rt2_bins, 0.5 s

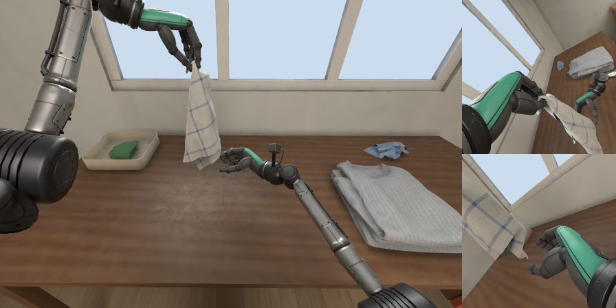R 618 25 967, 1 96 -29, 100 1 8, 47, tips 15 16 124, 21 77 125, 4 78 125, -13 79 121, -28 81 109. L 630 93 1270, 16 -34 -93, -38 84 -38, 0, tips 15 -39 125, 21 -54 125, 4 -51 127, -13 -47 121, -28 -49 110. Base. Head 0 32. Camera 122 0 1367, 81 0 -59, 0 -100 0

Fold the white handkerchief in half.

0 131 143 123 166 144 128 131 128 128 128 128 128 128 128 128 128 128 128 128 128 128 128 128 128 132 128 128 128 255 128 128 128 128 128 128 128 128 128 128 128 128 128 128 128 128 128 128 128 128
